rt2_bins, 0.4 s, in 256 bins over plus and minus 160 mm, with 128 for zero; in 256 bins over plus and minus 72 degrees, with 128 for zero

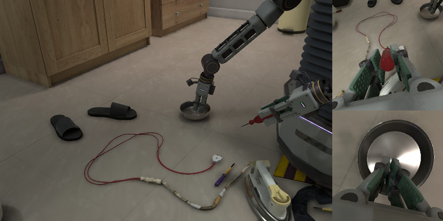R 341 -568 50, 14 -14 -98, -75 -66 -1, 5. L 437 -65 289, 38 -66 -64, -86 -50 0, 23. Camera 1084 489 756, -41 -77 -49, -88 48 -2

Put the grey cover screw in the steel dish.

0 127 128 125 128 128 128 255 128 128 128 128 128 128 255
